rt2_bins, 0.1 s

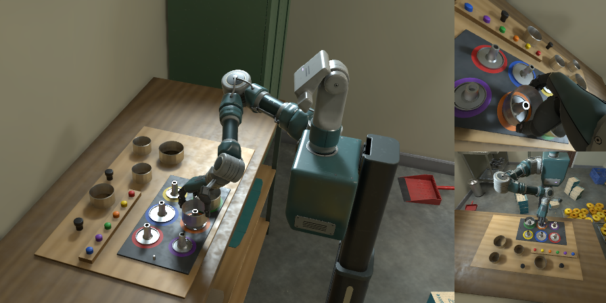R 406 -37 77, 0 0 -100, 97 -24 0, 73, tips 15 3 125, 25 92 126, 6 91 125, -10 43 56, -22 42 51. Base. Camera 20 1081 1135, 21 -79 -58, -96 -28 4

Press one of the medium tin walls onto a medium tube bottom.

0 128 128 128 128 128 128 101 128 128 128 128 128 128 128 128 128 128 128 128 128 128 128 128 128 128
